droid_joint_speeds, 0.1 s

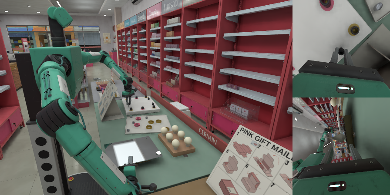R joints 49 70 -107 64 8 89 -58, 414 -483 69, 12 99 -10, 2 -10 -99, 55. L joints 89 63 -124 111 76 -58 -5, 476 366 72, 0 0 -100, -84 -54 0, 19. Torso joints 755. Base. Camera 370 -1176 618, 16 94 -30, 98 -18 -2

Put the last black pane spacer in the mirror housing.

[0.00, 0.00, 0.00, 0.00, 0.00, 0.00, 0.00, 0.50, -0.13, -0.06, 0.00, -0.09, -0.07, 0.10, 0.03, 0.88, 0.000, 0.000, 0.000, 0.00]
